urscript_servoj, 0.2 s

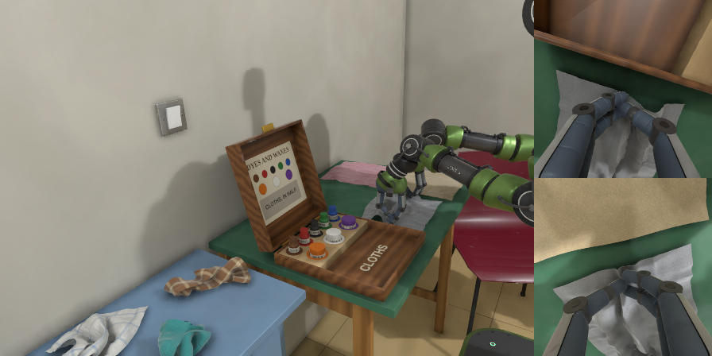R joints -23 -7 110 -23 -71 -143, 455 -107 808, -1 0 -100, -98 22 1, 0, tips 0 -3 141, 12 8 145, -12 7 144. L joints -24 -8 112 -23 -71 -143, 446 102 809, -1 0 -100, 98 20 -1, 0, tips 0 0 143, 12 -2 146, -12 -2 146. Torso joints 625. Base. Camera 68 1128 1357, 61 -72 -34, -78 -62 -10
servoj([-0.3985, -0.1251, 1.9272, -0.4014, -1.2361, -2.5035]) # right
rq_move(255) # right
set_thumb([0.000, -0.003, 0.141]) # right
set_index([0.012, 0.008, 0.145]) # right
set_middle([-0.012, 0.007, 0.144]) # right
servoj([-0.4221, -0.1417, 1.9469, -0.4073, -1.2426, -2.4989]) # left
rq_move(255) # left
set_thumb([0.000, 0.000, 0.143]) # left
set_index([0.012, -0.002, 0.146]) # left
set_middle([-0.012, -0.002, 0.146]) # left
set_torso([0.625])
set_base([0.000, 0.000, 0.0000])

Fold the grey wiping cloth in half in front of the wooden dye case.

servoj([-0.4018, -0.1273, 1.9469, -0.4053, -1.2474, -2.5060]) # right
set_thumb([0.000, 0.009, 0.135]) # right
set_index([0.012, -0.003, 0.140]) # right
set_middle([-0.012, -0.004, 0.140]) # right
servoj([-0.4232, -0.1437, 1.9640, -0.4078, -1.2520, -2.5026]) # left
rq_move(254) # left
set_thumb([0.000, -0.017, 0.133]) # left
set_index([0.012, 0.015, 0.138]) # left
set_middle([-0.012, 0.015, 0.137]) # left
set_base([0.000, 0.000, -0.0001])
